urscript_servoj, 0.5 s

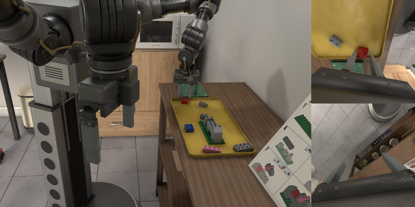R joints -20 133 22 110 -70 36 132, 429 -468 322, 0 0 -100, 0 100 0, 110. L joints 105 38 -132 138 -68 -13 -73, 345 324 50, -4 16 -99, -97 -23 0, 40. Torso joints 731. Base. Camera 646 -823 603, -32 83 -46, 92 38 4
servoj([-0.3458, 2.3275, 0.3781, 1.9119, -1.2236, 0.6283, 2.3063]) # right
rq_move(0) # right
servoj([1.8270, 0.6611, -2.3072, 2.4050, -1.1858, -0.2197, -1.2748]) # left
rq_move(163) # left
set_torso([0.731])
set_base([0.000, 0.000, 0.0000])

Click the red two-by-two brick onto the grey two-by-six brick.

servoj([1.7996, 0.6643, -2.3102, 2.3757, -1.1795, -0.2369, -1.3013]) # left
set_base([0.000, 0.000, 0.0003])
